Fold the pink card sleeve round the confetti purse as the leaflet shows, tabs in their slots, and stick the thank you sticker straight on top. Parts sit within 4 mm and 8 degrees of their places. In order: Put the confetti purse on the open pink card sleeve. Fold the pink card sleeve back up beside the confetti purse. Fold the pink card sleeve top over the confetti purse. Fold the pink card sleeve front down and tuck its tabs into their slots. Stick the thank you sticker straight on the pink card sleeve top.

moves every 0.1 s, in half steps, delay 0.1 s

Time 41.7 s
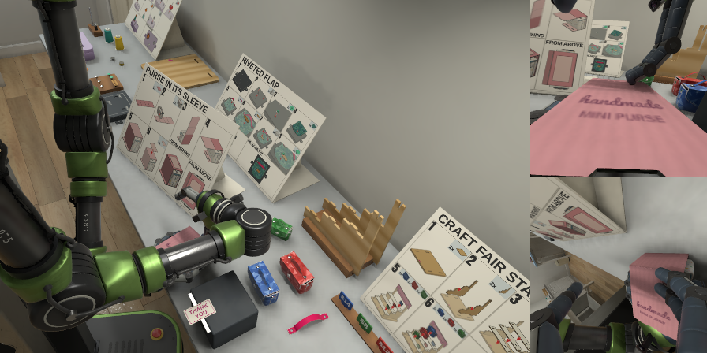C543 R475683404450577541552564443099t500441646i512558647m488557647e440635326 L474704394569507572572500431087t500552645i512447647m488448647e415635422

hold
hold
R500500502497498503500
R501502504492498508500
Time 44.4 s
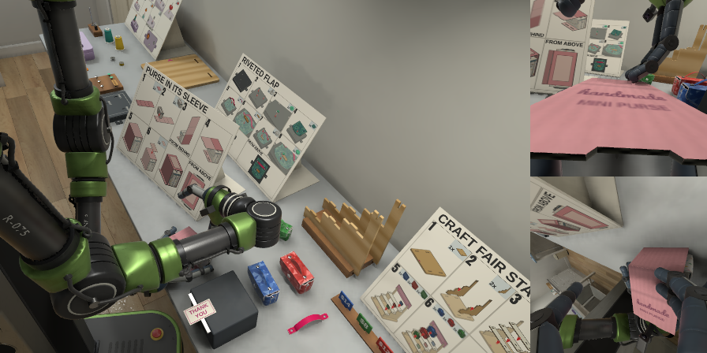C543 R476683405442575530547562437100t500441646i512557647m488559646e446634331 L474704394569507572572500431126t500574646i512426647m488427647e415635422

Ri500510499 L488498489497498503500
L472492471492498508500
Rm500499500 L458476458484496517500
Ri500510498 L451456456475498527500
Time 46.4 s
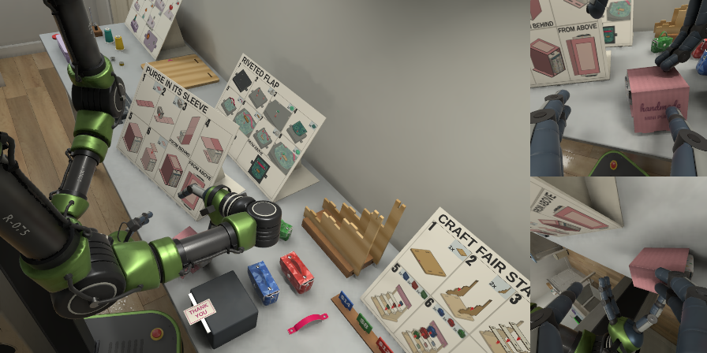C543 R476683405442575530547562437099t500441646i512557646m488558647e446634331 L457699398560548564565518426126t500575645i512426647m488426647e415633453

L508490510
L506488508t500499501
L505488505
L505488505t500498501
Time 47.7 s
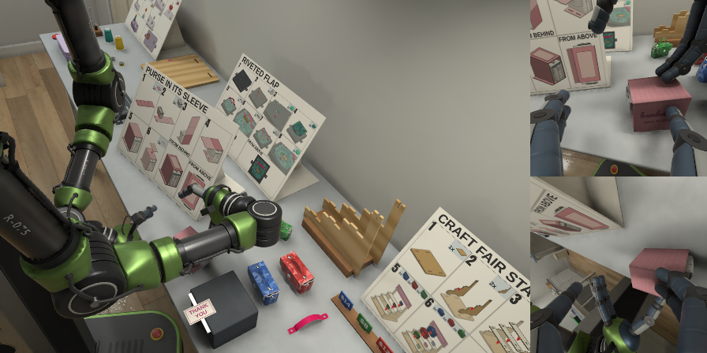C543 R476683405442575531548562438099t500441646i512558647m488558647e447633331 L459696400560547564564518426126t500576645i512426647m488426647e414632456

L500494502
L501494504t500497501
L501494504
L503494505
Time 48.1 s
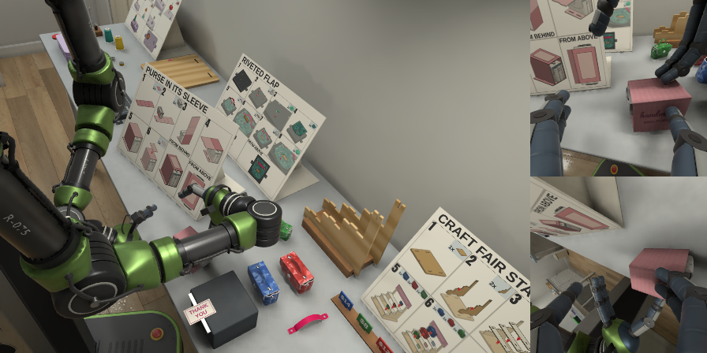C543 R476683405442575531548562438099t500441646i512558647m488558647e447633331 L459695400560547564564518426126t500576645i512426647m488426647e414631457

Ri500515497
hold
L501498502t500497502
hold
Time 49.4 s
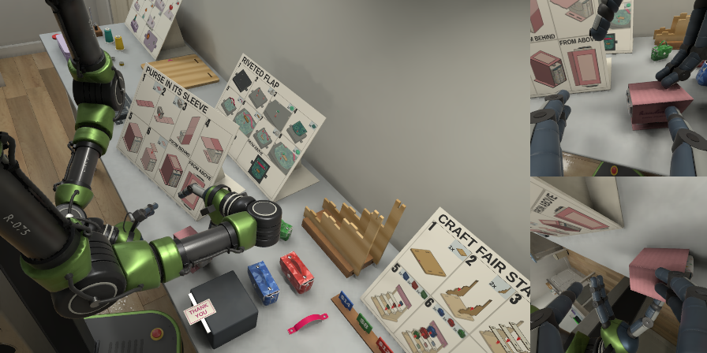C543 R476683405442575531548562438100t500441646i512558646m488558647e447633331 L460694401560547564565518426126t500575646i512426647m488426647e414631457

R495506497502500500500i500515497 L498516500503498497500
R495506495507500497500 L498518500505498495500
R493506494510500494500i500515497 L498520500506500493500
R493506494512502493500 L498522500508500494500
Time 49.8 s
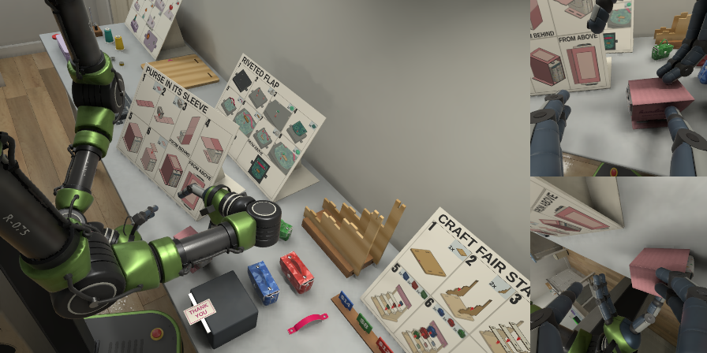C543 R476683405442576531548562438100t500441646i512558646m488558647e446634331 L460697401561545565565518427126t500574646i512426647m488426647e414632455

R493506494512502491500 L498522500508500494500t500499500
R493506494512502491500 L499522498507498496500
R495506495514500491500 L500518500505498495500t500501499
R495506495514500491500 L500512500
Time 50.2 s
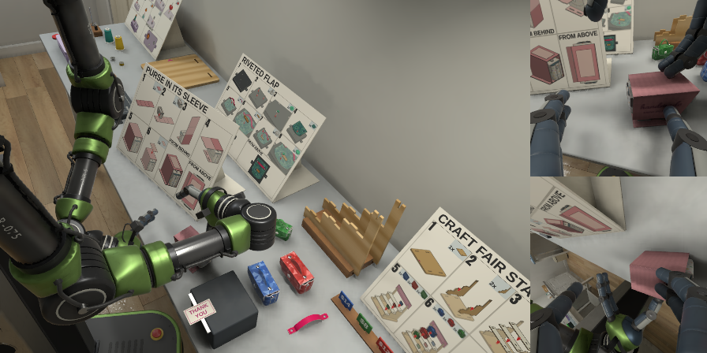C543 R475683405447577537552563442100t500441646i512558646m488558647e443634328 L459700401563540567566519427126t500573646i512426647m488426647e415633451

R495506495514500491500 L502506500502500499500t500502499
R495506497512500491500i500515498 L503502503
R497506497510500492500 L503500505
Ri500514498 L505500505t500501500
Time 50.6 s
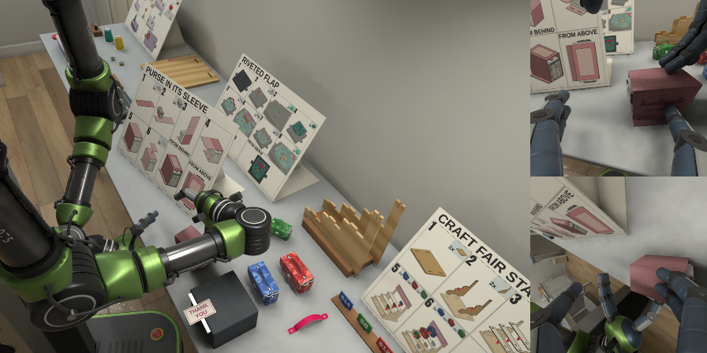C543 R475683404452577542556564447100t500441646i512559646m488558647e440635326 L460702401563537568567519428126t500574645i512426647m488426647e415633450

Ri500514497 Lt500501500
L503500503
hold
Ri500513496
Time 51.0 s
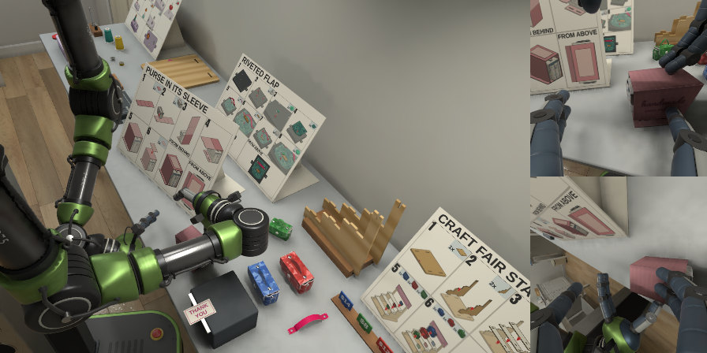C543 R475683404454577544558563448100t500441646i512559647m488557647e439635326 L460702402563538568566519428126t500575645i512426647m488426647e414633450

hold
Rm500502500
hold
Ri500512497
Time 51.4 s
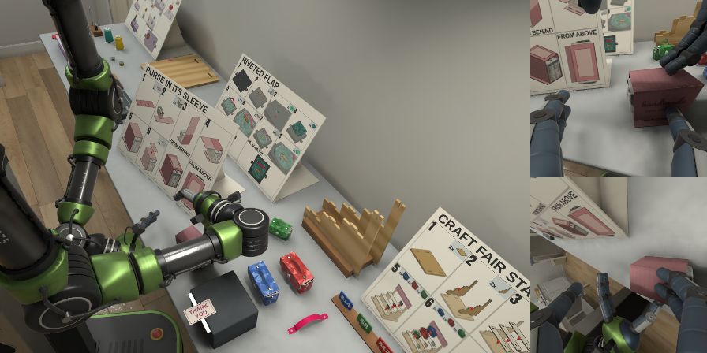C543 R475683404454577544558563449100t500441646i512559646m488557647e439635326 L460702402563538568566520428126t500576645i512426647m488426647e414633451

L500500500t500499501
L497500497
Ri500511498 L494500492
R498504500m500503500 L489500487
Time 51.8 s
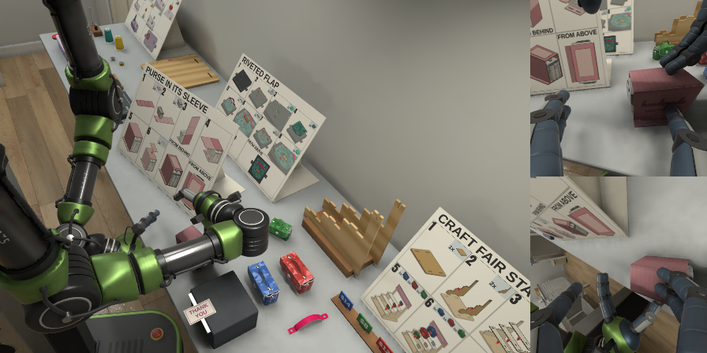C543 R475683404454577544558563449100t500441646i512560646m488557647e439635326 L460702402563538568566520428126t500576646i512426647m488426647e414633450

R498500500i500510498 L485500484
R498496500 L485500484
R498492500i500509498m500502499 L489500487
R498492500i500507498m500500499
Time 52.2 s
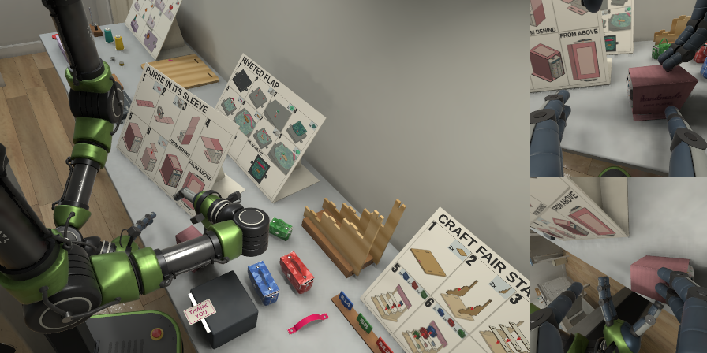C543 R475683404454577544557564448102t500441646i512562646m488559647e439635326 L458702400563537568566519428126t500575646i512426647m488426647e415634448

Ri500504499m500499500
Ri500499500
Ri500493502
Ri500491502m500499500
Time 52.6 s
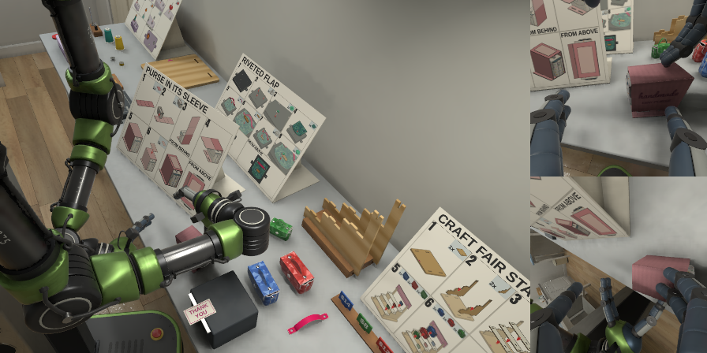C543 R475682404454577544557564449105t500441646i512567645m488559646e439635326 L458702399563538568567520428126t500575646i512426647m488426647e415634447

hold
R495500497500502500500
R485502494500506500500i500498500
R479506491500506502500
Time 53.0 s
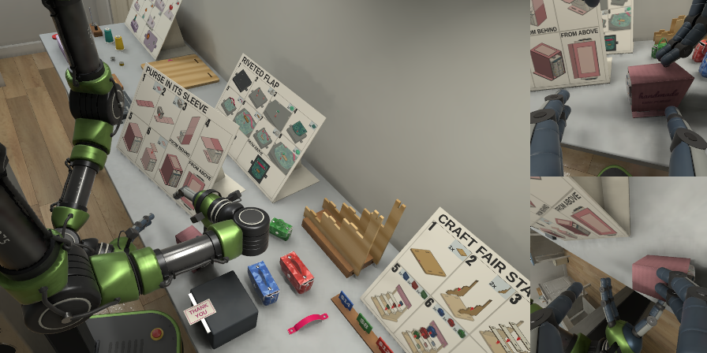C543 R475682404454577545557564448100t500441646i512559647m488558646e438635325 L458702399563538568567520428126t500575646i512426647m488426647e415634447

R481508492
R487510493
hold
R498506500
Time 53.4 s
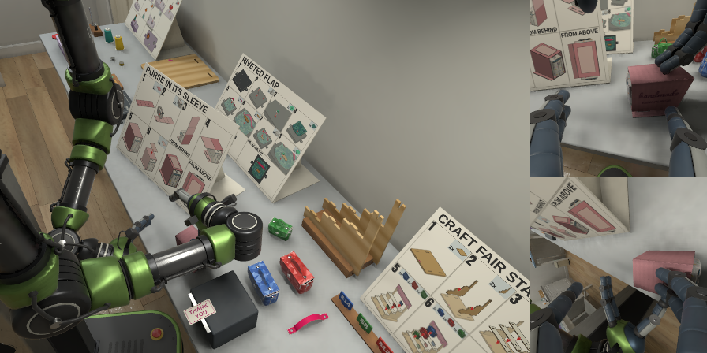C543 R472683403454576546555565447099t500441646i512558646m488557646e435635324 L457702399563538568567520428126t500575646i512426647m488426647e415634447

R500504502
R501504504
R503504507m500502500
hold
R501502504i500502500m500503500
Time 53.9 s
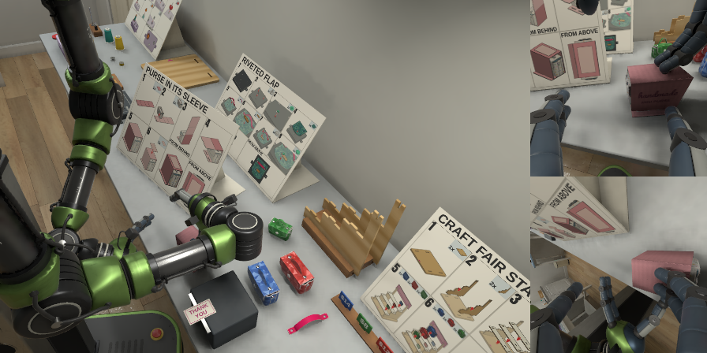C543 R473683403455577545555564447098t500441646i512557646m488556646e436635324 L457702399563537568567520428126t500575646i512426647m488426647e415634447

R500500502m500504500
R500498502i500503500
R500492502m500505500
R498486500
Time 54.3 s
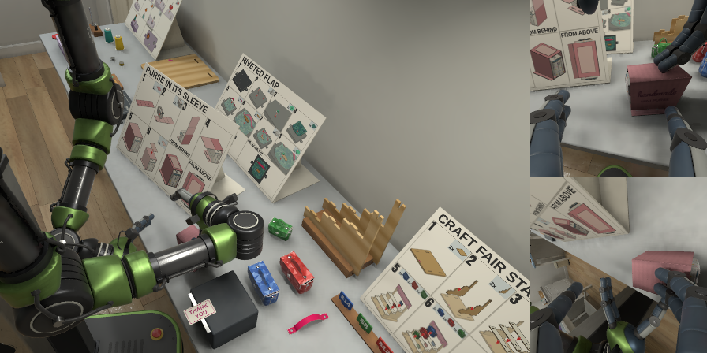C543 R473683404454577545555564447099t500441646i512558647m488557647e436635324 L457702399563538568567520428126t500575646i512426647m488426647e415634447

R498484500i500501500
Ri500499500m500499500
Rm500498500
hold
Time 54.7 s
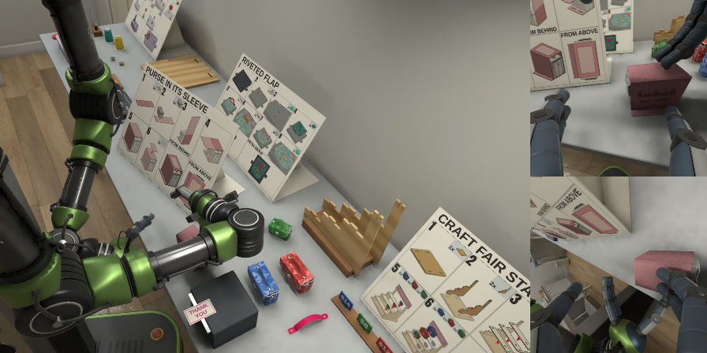C543 R473681404454576545555564447101t500441646i512559647m488560647e436635324 L458702399563538568567520428126t500575646i512426647m488426647e415634447

hold
R499478498499500494500t500504500i500496500m500496500 L490488500490494506500
R499462494499498485500t500512500i500488500m500488500 L479478501483488512500
R499464479498492465500t500512500i500488500m500488500 L471468502476484517500
R498482463498488444500t500512500i500488500m500488500 L467464501473482518500
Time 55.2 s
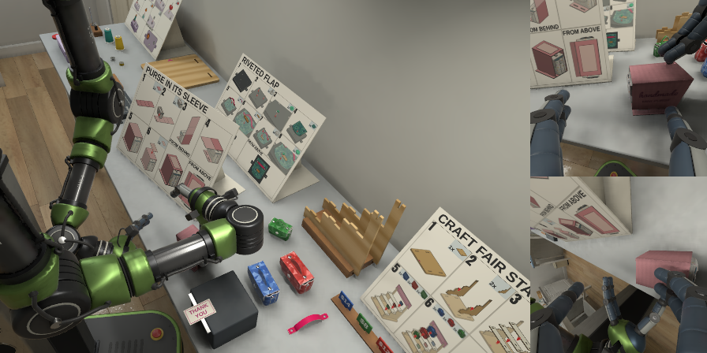C543 R473678403457578545557563447093t500445646i512555646m488555647e435635323 L456701399560543568568518429126t500575646i512426647m488426647e415633449

R497498444498484430500t500512500i500488500m500488500 L465462502471480520500
R498506430497482425500t500512500i500488500m500488500 L465462502471478520500
R500510418495478425500t500512500i500488500m500488500 L465462502471478520500
R504510413493474424500t500512500i500488500m500488500 L467464503470480522500
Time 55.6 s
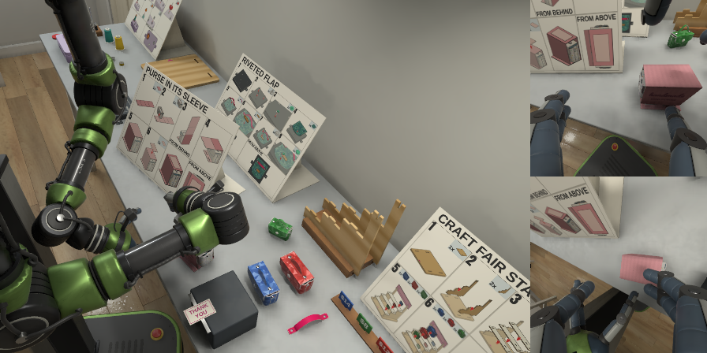C543 R474677395484590542580536452063t500460646i512540647m488540647e424635316 L450695399546560565574515434126t500575646i512426647m488426647e415632456

R505510409490468426500t500512500i500488500m500488500 L467464503470480522500
R505510409488464427500t500501500i500499500m500499500 L469464503471480520500
R501510406485460431500t500508498i500494499m500494499 L470468503473482518500
R499512405485458433500t500504500i500497500m500496500 L475474502478484515500
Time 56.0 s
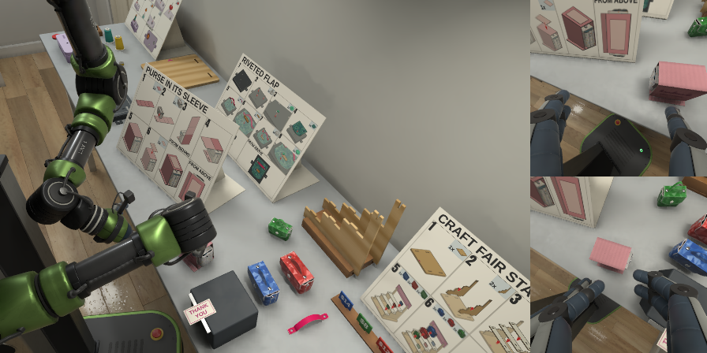C543 R476679380518591538594495467038t500472646i512528647m488528647e409632307 L444689400530576557580513441126t500575646i512426647m488426647e414629463

R497514405483458432500i500495500 L483482502485490511500
R495516405481458432500t500501500i500499500m500499500
R495516406481458432500t500510497i500492498m500492498
R494514408479460431500t500499500i500498500m500498500 L498500500
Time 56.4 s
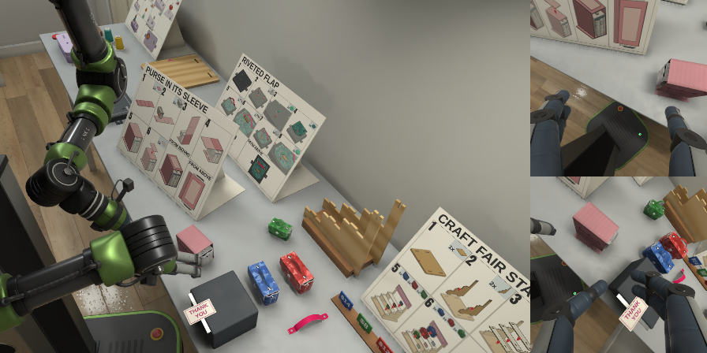C543 R476681363544581538589455493031t500476645i512525646m488525647e392624300 L441686400520584550583513445126t500575646i512426647m488426647e413628467

R495514415478462435500t500498501
R493512423477466441500i500502501
R494510437478474452500 L500500500
R494508454482482463500
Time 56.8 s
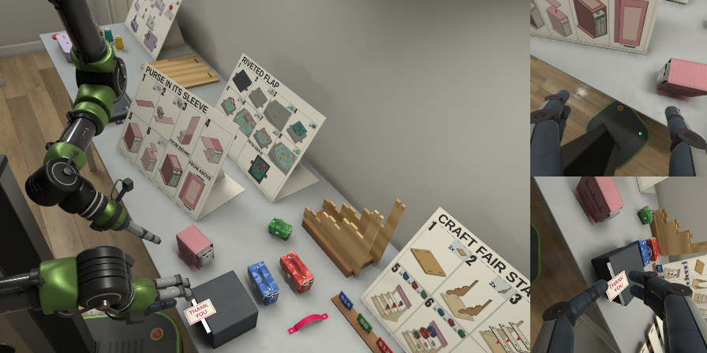C543 R476683348563565542564426519029t500476645i512522646m488523646e373613301 L441686400520584550583513445126t500575646i512426647m488426647e413628467

R496506472489490477500
hold
hold
hold
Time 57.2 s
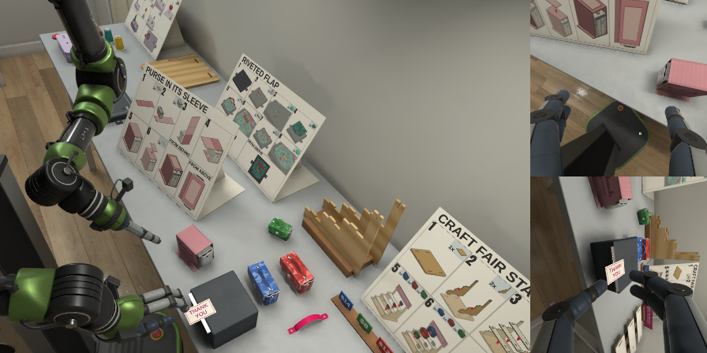C543 R475683343569558543549418530030t500476646i512523646m488523647e366608308 L440686400520584550583513445126t500575646i512426647m488426647e413628467

hold
hold
hold
R502500500
R504502501 L501502502
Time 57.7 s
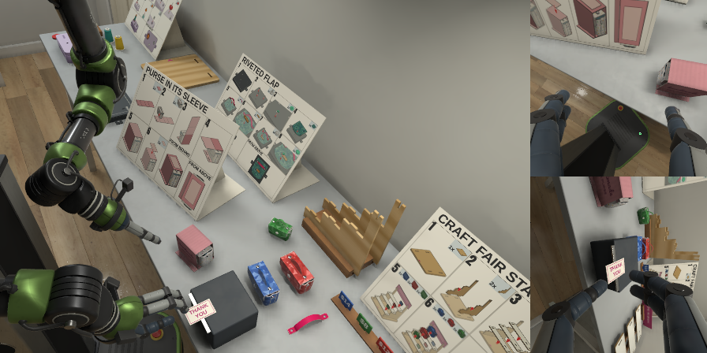C543 R475684342570557543549418530030t500476646i512523646m488523647e366608308 L441686400520584550583513445126t500575646i512426647m488426647e413628467

hold
hold
hold
R508516502
R517534506
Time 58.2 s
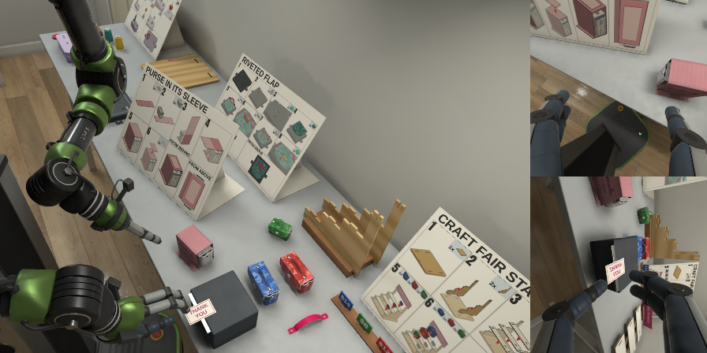C543 R476684343570557543549418530030t500476646i512523646m488523647e366608308 L441686400520584550583513445126t500575646i512426647m488426647e413628467

R526542510
R530538513
R527528515
R524520514
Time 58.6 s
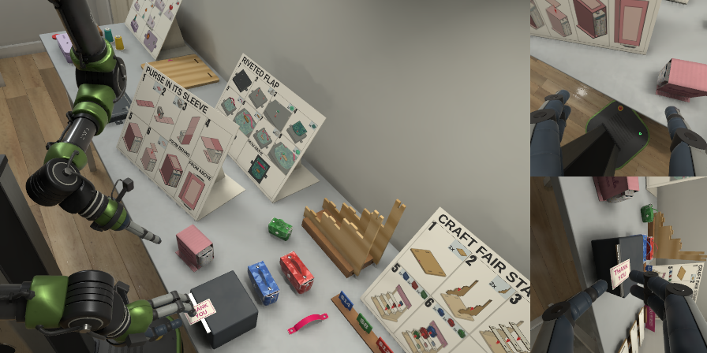C543 R479690344570557543549418530030t500476646i512523646m488523647e371612307 L441686400520584550583513445126t500575646i512426647m488426647e413628467

R516510510
hold
hold
hold
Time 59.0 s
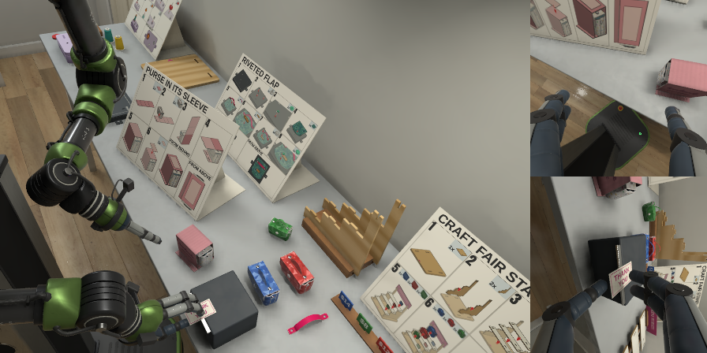C543 R482693346570557543549418530030t500476646i512523646m488523647e375615305 L441686400520584550583513445126t500575646i512426647m488426647e413628467

R500500500t500505500i500496500m500496500
Rm500495500
Rt500506500i500496500m500495500
Rt500506500i500496500m500495500
Rt500506500i500496500m500495500
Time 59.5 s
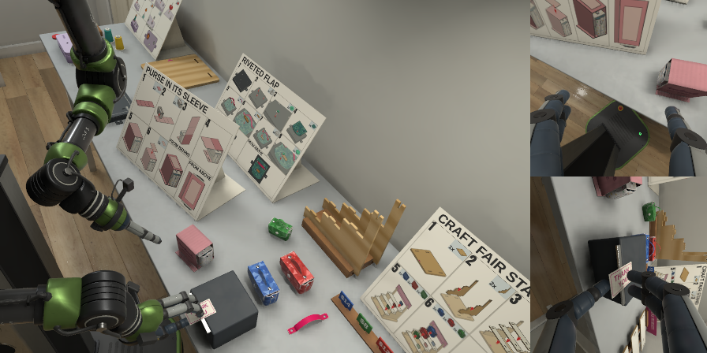C543 R482693346570557543549418530021t500480646i512519646m488519647e375615305 L441686400520584550583513445126t500575646i512426647m488426647e413628467

Rt500506500i500496500m500495500
Rt500506500i500496500m500495500
Rt500506500i500496500m500495500
Rt500506500i500496500m500495500
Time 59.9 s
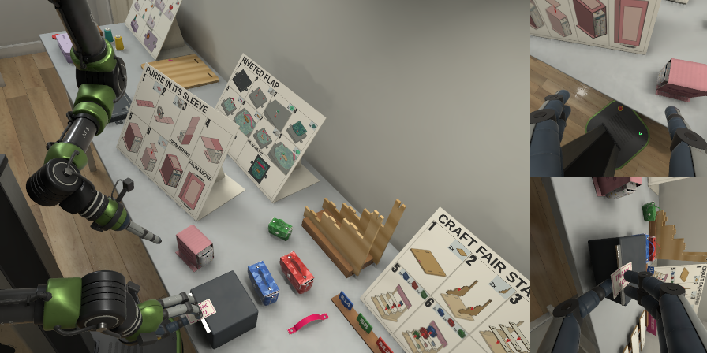C543 R482693346570557543549418530010t500487646i512515646m488513647e375615305 L441686400520584550583513445126t500575646i512426647m488426647e413628467

Rt500506500i500495500m500495500
Ri500495500m500495500
Ri500495500m500495500
R500498500i500495500
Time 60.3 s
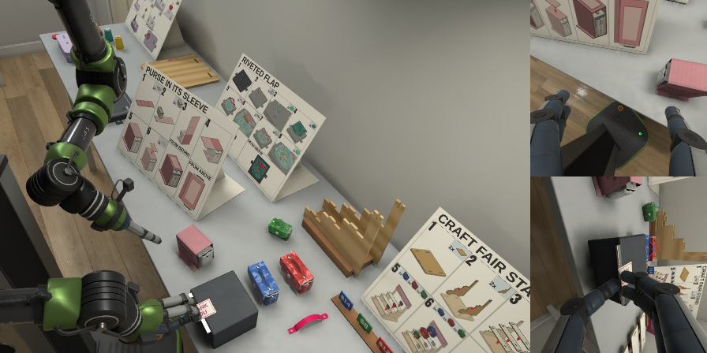C543 R482693346570557543549418530000t500494646i512510647m488508647e375615305 L441686400520584550583513445126t500575646i512426647m488426647e413628467

R500490500t500503499i500499499m500499499
R500480500t500506497i500497498m500497498
R498466500i500498498
R497456497t500506498i500496499m500497499
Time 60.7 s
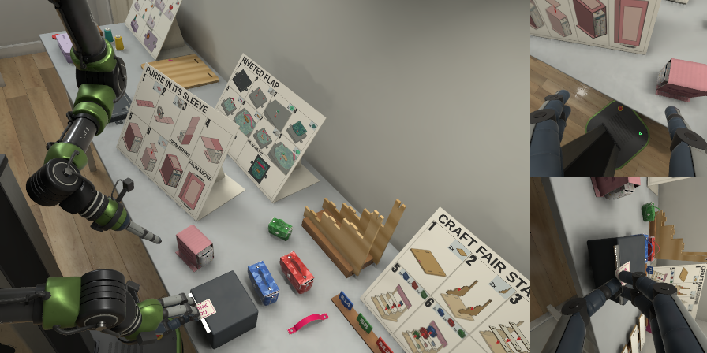C543 R482691346570557543549418530000t500495646i512509646m488506646e375615305 L441686400520584550583513445126t500575646i512426647m488426647e413628467

R495450497
R493452496
R495466497m500496498
hold
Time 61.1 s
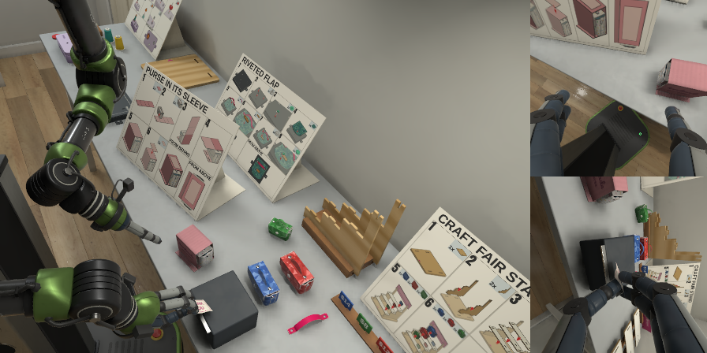C543 R482683345570558543549418530000t500496646i512508647m488506647e372612304 L441686400520584550583513445126t500575646i512426647m488426647e413628467

R500496500
hold
hold
hold
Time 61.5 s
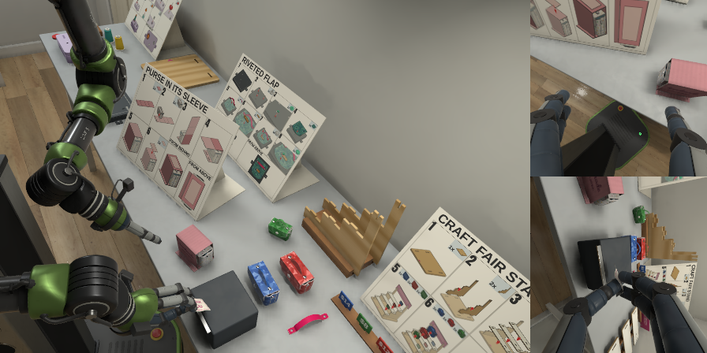C543 R481681345570557543549418530000t500496646i512508647m488506646e371612305 L441686400520584550583513445126t500575646i512426647m488426647e413628467

R500492510505510505500
R499484522507522512500
R501474541512536519500
R504472554513546524500
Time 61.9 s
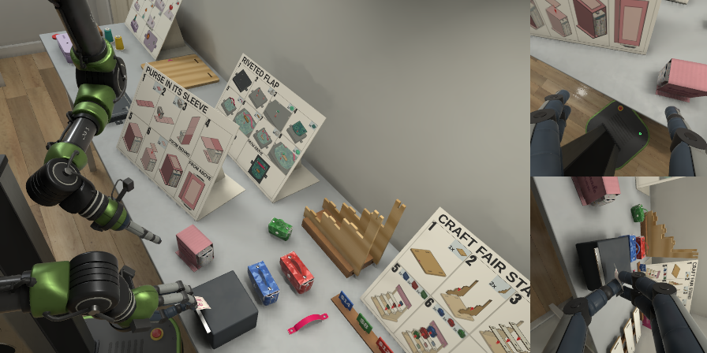C543 R481680347570558541553419526000t500496646i512508647m488506646e373612300 L441686400520584550583513445126t500575646i512426647m488426647e413628467

R509472570515554526500
R509478578513558525500t500505497i500496498
R505484583511560525500m500496498
R503490585509562525500t500506497i500495498m500495498
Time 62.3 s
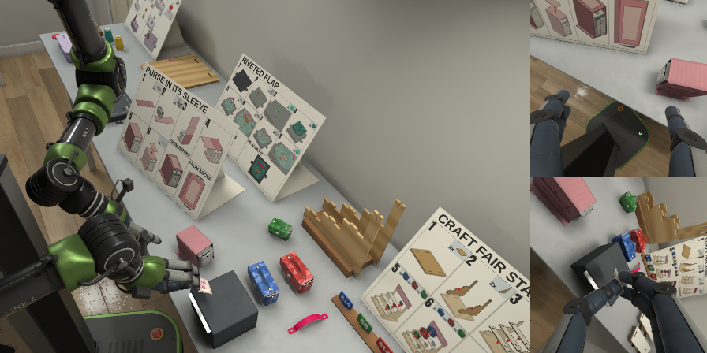C543 R482676357571566524568426501000t500496646i512508647m488506646e393619284 L441686400520584551583513445126t500575646i512426647m488426647e413628467

R501494586507562524500i500496498
R501498584507564524500
R499502584507564524500
R497506583505564524500
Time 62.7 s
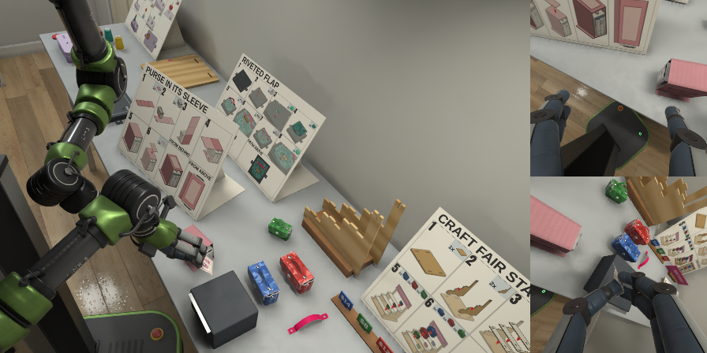C543 R483675371566575502572437472000t500497645i512507646m488505646e413629292 L441686400520584550583513445126t500575646i512426647m488426647e413628467

R495508583503564523500
R493510585503564521500
R487514581502562517500
R482520576503560513500
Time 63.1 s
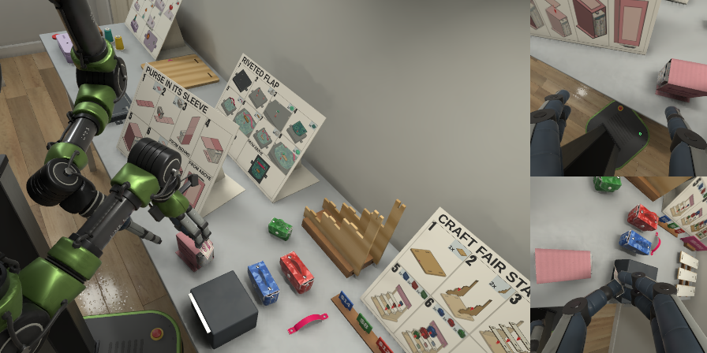C543 R482676385552583480564447444000t500497645i512507646m488505646e426635310 L441686400520584550583513445126t500575646i512426647m488426647e413628467

R483526558502552509500
R487530540503540507500
R491528521503524507500t500504498i500497499m500496499
R494522509506512508500m500497499
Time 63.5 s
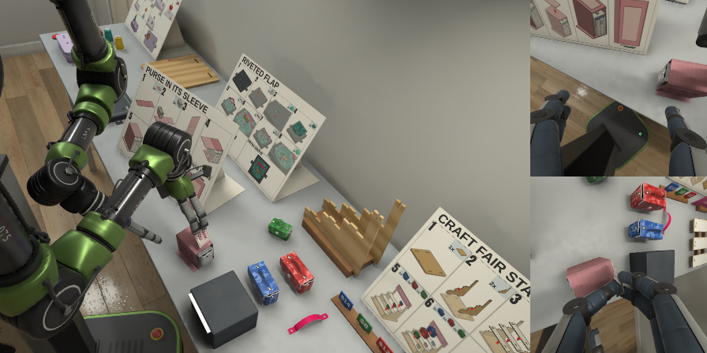C543 R480681396538586466546451426000t500497645i512507646m488505646e432635323 L441686400520584550583513445126t500575646i512426647m488426647e413628467

R496516501510504510500i500498499
R496508499513500513500
R496504501515498514500
R496502501515498514500
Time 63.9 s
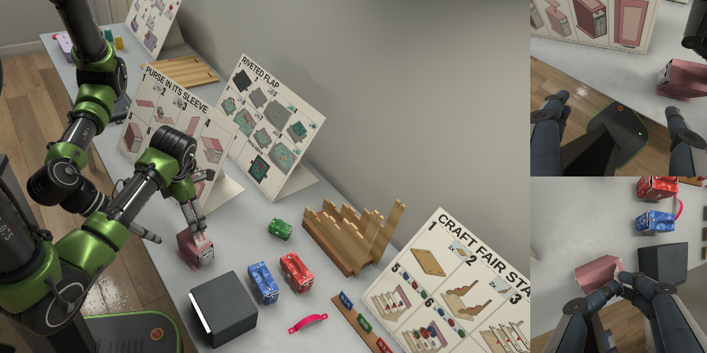C543 R479684398531590469544457421000t500497645i512508646m488506646e432635324 L441686400520584550583513445126t500575646i512426647m488426647e413628467

R495502503513500513500
R495502503513500513500
R496504501513500513500
R496504501515500514500
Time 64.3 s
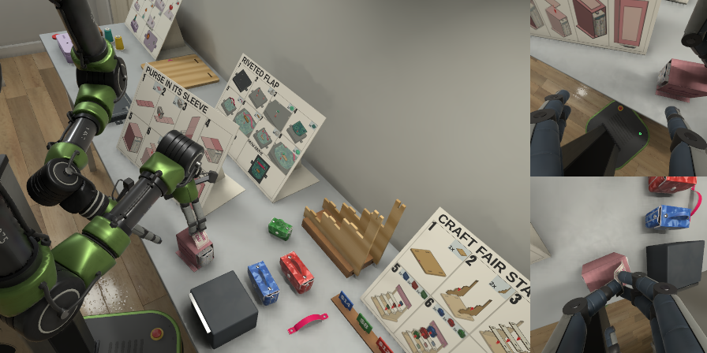C543 R478685398524594476548468418000t500497645i512508646m488506646e432635322 L441686400520584550583513445126t500575646i512426647m488426647e413628467

R496502501513500513500
R496502501513500513500
R496500501510500509500
hold
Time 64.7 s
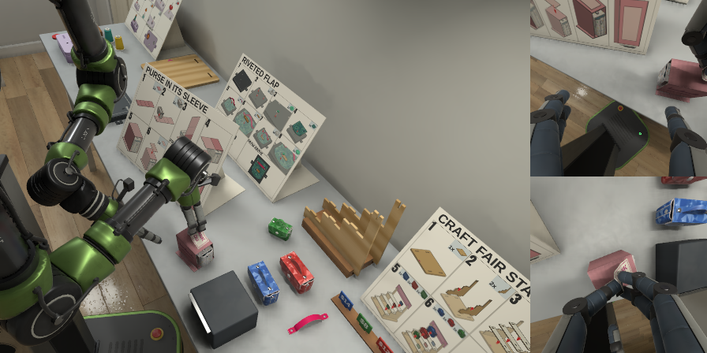C543 R477685399516598484550478416000t500497645i512508646m488506646e431635321 L441686400520584550583513445126t500575646i512426647m488426647e413628467

hold
hold
hold
hold
